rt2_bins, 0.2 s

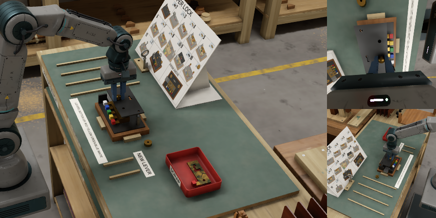R 471 51 993, 0 0 -100, -100 4 0, 17. Base. Camera -87 -1337 2104, 37 70 -61, 90 -43 6

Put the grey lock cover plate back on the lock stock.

0 128 128 126 128 129 128 255 128 128 128
